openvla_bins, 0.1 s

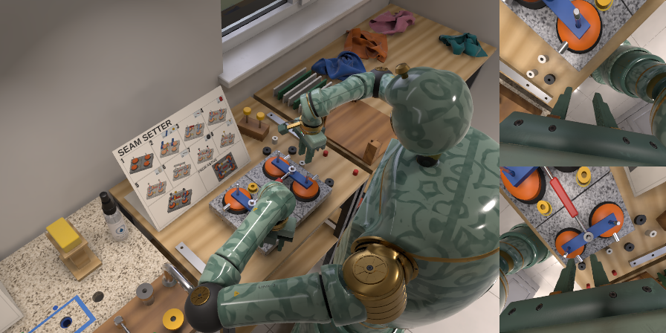R 173 -35 1261, -2 64 77, -44 -69 57, 28. L 58 212 1105, -2 64 77, 97 19 -14, 40. Base. Camera 1123, 2 -64 -77

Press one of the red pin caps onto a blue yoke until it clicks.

128 123 122 128 128 128 64 120 129 126 128 128 128 92 128 128 128
